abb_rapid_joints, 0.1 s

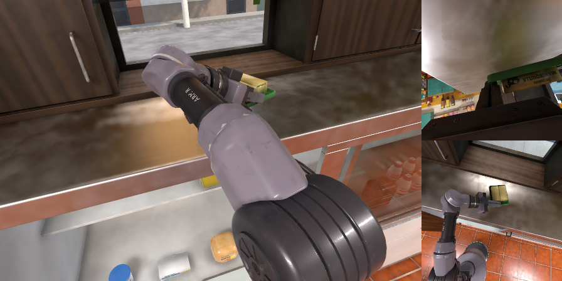R joints 34 22 62 149 -100 -66, 333 -477 1276, -35 -82 -46, 91 -41 3, 3. Torso joints 23. Camera 173 43 1525, 42 -70 -58, -88 -47 -6
MoveAbsJ [33.7,22.1,62.5,149.2,-100.3,-66.5], vmax, fine, tool0;
g_MoveTo 3.3;
Set_torso [23.0];

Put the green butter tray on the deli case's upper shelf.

MoveAbsJ [33.5,20.9,64.3,148.5,-99.6,-65.5], vmax, fine, tool0;
g_MoveTo 0.0;
